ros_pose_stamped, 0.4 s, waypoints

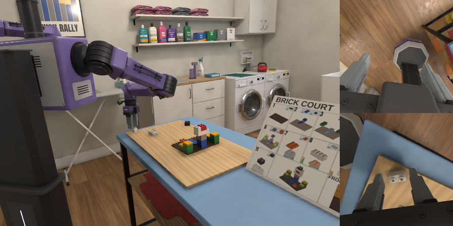R 457 -154 52, 0 0 -100, 99 -16 0, 46. L 478 293 387, 0 0 -100, 0 -100 0, 94. Camera -642 -679 444, 93 25 -27, 24 -97 -6
right_pose: {position: {x: 0.4572, y: -0.1541, z: 0.0524}, orientation: {x: 0.763, y: 0.647, z: 0.002, w: 0.000}}
right_gripper: {position: 0.0455}
left_pose: {position: {x: 0.4784, y: 0.2927, z: 0.3868}, orientation: {x: -1.000, y: 0.000, z: 0.000, w: 0.000}}
left_gripper: {position: 0.0940}

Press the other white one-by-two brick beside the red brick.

right_pose: {position: {x: 0.4576, y: -0.1540, z: 0.0312}, orientation: {x: 0.763, y: 0.647, z: 0.002, w: 0.000}}
right_gripper: {position: 0.0461}
left_pose: {position: {x: 0.4784, y: 0.2925, z: 0.3868}, orientation: {x: -1.000, y: 0.000, z: 0.000, w: 0.000}}
